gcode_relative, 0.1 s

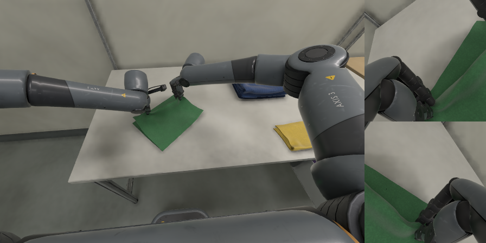R 675 -32 873, -11 -6 -99, 79 60 -12, 0, tips 17 35 124, 24 52 125, 6 52 126, -13 48 121. L 582 121 879, -16 -4 -99, -94 -32 16, 0, tips 13 -37 123, 24 -50 124, 6 -52 126, -13 -47 121. Base. Head -5 52. Camera 125 -6 1364, 61 -5 -79, -9 -100 0

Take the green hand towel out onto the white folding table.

T1 G91 G1 X1.8 Y1.1 Z-2.9 A-0.1 B-0.3 C-0.2 S0.0
T2 G91 G1 X2.2 Y2.2 Z-3.9 A-0.1 B-0.2 C0.0 S0.0
